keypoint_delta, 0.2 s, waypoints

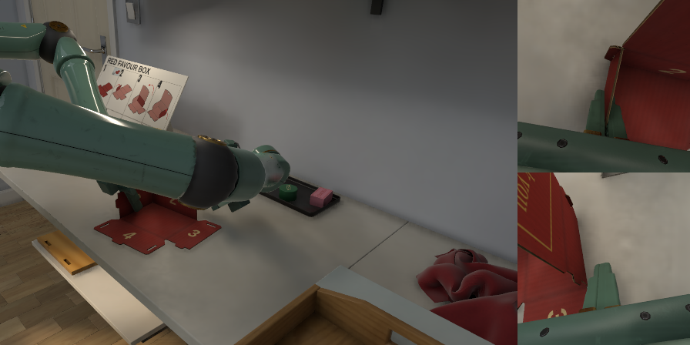R -95 447 842, -61 64 46, 60 0 80, 0. L -259 461 848, 22 92 31, 84 -2 -54, 1. Base. Camera 478, 2 39 92, 100 -6 0

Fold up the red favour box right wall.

R506500496504502503505502502 L500497500497499503504499498 B500500500
